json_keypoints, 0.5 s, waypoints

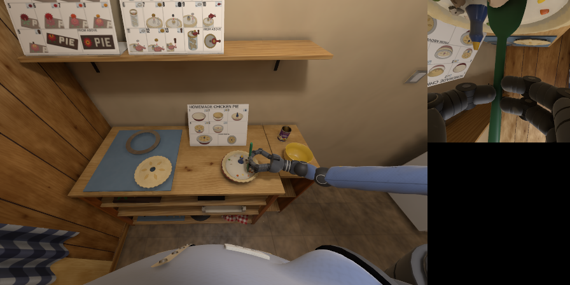R 608 -208 161, 35 93 -12, -93 35 0, 5, tips 0 -15 159, 15 12 161, -15 12 160. Base. Head 0 49. Camera 132 -9 836, 66 0 -75, 0 -100 -1
{"arm": {"points": [566.0, -319.1, 176.3, 620.1, -212.3, 161.5, 596.4, -203.3, 161.4], "thumb": [0.0, -15.5, 159.2], "index": [15.2, 12.3, 160.7], "middle": [-15.2, 12.5, 160.0]}, "base": [0.0, 0.0, 0.000], "head": [0.000, 0.848]}

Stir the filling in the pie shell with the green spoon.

{"arm": {"points": [639.7, -303.8, 176.3, 691.4, -196.1, 161.2, 672.7, -189.0, 161.1], "thumb": [0.0, 0.4, 147.2], "index": [15.2, 1.2, 154.8], "middle": [-15.2, 1.5, 155.0]}, "base": [0.0, -0.1, 0.000], "head": [0.001, 0.847]}
